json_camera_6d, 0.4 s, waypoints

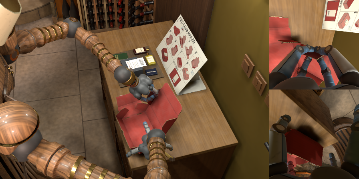R 78 318 1649, -6 39 92, -98 13 -11, 195, tips 0 -110 179, 146 0 157, 0 110 179, -146 0 157. L 100 27 1768, 56 35 75, 27 -93 23, 3, tips 0 11 178, 11 0 177, 0 -11 178, -11 0 178. Base. Camera 2329, 0 -64 -77
{"right": {"position": [0.078, 0.318, 1.649], "rotation": [0.165, 0.913, -0.374, -0.985, 0.131, -0.114], "gripper": 0.195, "thumb": [0.000, -0.110, 0.179], "index": [0.146, 0.000, 0.157], "middle": [0.000, 0.110, 0.179], "ring": [-0.146, 0.000, 0.157]}, "left": {"position": [0.100, 0.027, 1.768], "rotation": [-0.781, -0.075, 0.619, 0.273, -0.934, 0.231], "gripper": 0.003, "thumb": [0.000, 0.011, 0.178], "index": [0.011, 0.000, 0.177], "middle": [0.000, -0.011, 0.178], "ring": [-0.011, 0.000, 0.178]}, "base": [0.000, 0.000, 0.000]}

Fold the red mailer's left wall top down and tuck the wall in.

{"right": {"position": [0.064, 0.299, 1.680], "rotation": [0.165, 0.912, -0.376, -0.985, 0.133, -0.109], "gripper": 0.195, "thumb": [0.000, -0.110, 0.179], "index": [0.146, 0.000, 0.157], "middle": [0.000, 0.109, 0.179], "ring": [-0.147, 0.000, 0.157]}, "left": {"position": [0.091, 0.028, 1.764], "rotation": [-0.760, -0.066, 0.647, 0.252, -0.947, 0.199], "gripper": 0.000, "thumb": [-0.001, -0.007, 0.166], "index": [-0.012, -0.003, 0.161], "middle": [0.000, 0.018, 0.159], "ring": [0.016, 0.003, 0.160]}, "base": [0.000, 0.000, 0.000]}
